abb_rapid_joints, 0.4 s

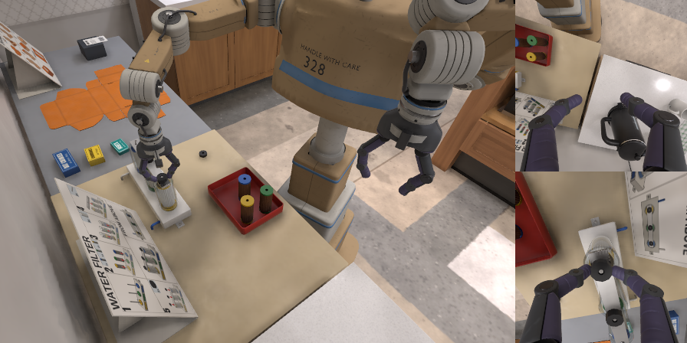R joints 88 29 -104 59 -76 6 157, 479 -328 173, 0 0 -100, 82 -58 0, 25, tips 0 -21 145, 0 21 146. L joints 138 20 -121 86 -84 45 57, 406 238 462, 0 0 -100, -1 100 0, 54, tips 0 35 146, 0 -35 147. Torso joints 631. Base. Camera 871 255 888, -59 -37 -72, -56 82 4
T_ROB_R: MoveAbsJ [87.9,28.5,-104.0,59.4,-75.7,5.7,157.1], vmax, fine, tool0;
T_ROB_R: g_MoveTo 24.8;
T_ROB_R: Set_thumb [0.0,-20.7,145.5];
T_ROB_R: Set_index [0.0,20.7,145.9];
T_ROB_L: MoveAbsJ [138.2,19.5,-120.5,86.0,-83.9,45.0,56.7], vmax, fine, tool0;
T_ROB_L: g_MoveTo 53.6;
T_ROB_L: Set_thumb [0.0,35.3,145.6];
T_ROB_L: Set_index [0.0,-34.9,146.5];
Set_torso [630.6];
Set_base [0.0,0.0,0.0];

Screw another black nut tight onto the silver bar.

T_ROB_R: MoveAbsJ [87.8,28.5,-103.9,59.2,-75.8,5.8,157.5], vmax, fine, tool0;
T_ROB_R: g_MoveTo 34.6;
T_ROB_R: Set_thumb [0.0,-25.5,145.7];
T_ROB_R: Set_index [0.0,25.6,146.0];
T_ROB_L: g_MoveTo 53.7;
T_ROB_L: Set_thumb [0.0,35.5,145.6];
T_ROB_L: Set_index [0.0,-34.9,146.6];
